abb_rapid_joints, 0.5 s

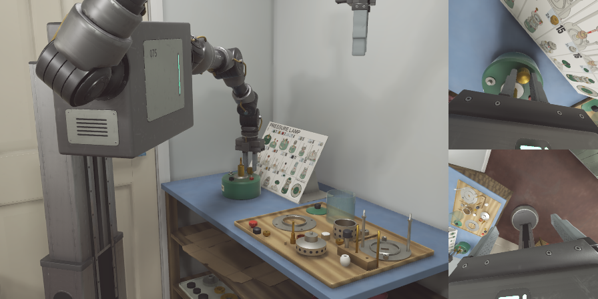R joints 141 -1 -131 70 -74 61 150, 555 -105 607, 0 0 -100, 0 -100 0, 110. L joints 45 86 -126 49 -11 37 -16, 121 849 98, 1 0 -100, 98 -21 0, 27. Torso joints 891. Base. Camera 580 -1041 639, -28 93 -23, 96 28 -2
T_ROB_R: MoveAbsJ [140.9,-1.2,-131.0,70.0,-73.9,61.1,150.5], vmax, fine, tool0;
T_ROB_R: g_MoveTo 110.0;
T_ROB_L: MoveAbsJ [44.9,86.4,-126.2,49.4,-10.6,37.4,-16.5], vmax, fine, tool0;
T_ROB_L: g_MoveTo 26.9;
Set_torso [891.5];
Set_base [0.0,0.0,0.0];

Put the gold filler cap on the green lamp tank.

T_ROB_R: MoveAbsJ [141.0,-1.6,-131.1,69.7,-73.9,61.3,150.4], vmax, fine, tool0;
T_ROB_L: MoveAbsJ [48.8,85.5,-133.0,49.2,-7.4,37.5,-79.5], vmax, fine, tool0;
T_ROB_L: g_MoveTo 24.1;
